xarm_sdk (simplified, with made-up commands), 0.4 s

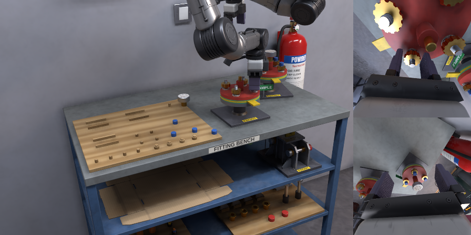R 417 -243 292, 10 -13 -99, 43 -89 16, 94. L 99 -113 133, 0 0 -100, 80 -60 0, 41. Base. Camera -942 685 609, 83 -37 -42, -44 -90 -6
right.set_servo_cartesian([417.0, -242.5, 291.5, 170.8, -1.8, 26.3])
right.set_gripper_position(850)
left.set_servo_cartesian([98.7, -113.5, 133.3, -179.9, -0.1, 53.0])
left.set_gripper_position(371)
base.move(0.0, 0.0, 0.0)

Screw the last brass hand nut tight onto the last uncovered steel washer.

right.set_servo_cartesian([416.8, -242.7, 291.6, 170.8, -1.8, 26.3])
left.set_servo_cartesian([98.3, -113.7, 134.2, -179.9, -0.1, 55.2])
left.set_gripper_position(181)
base.move(0.0, -0.1, 0.0)
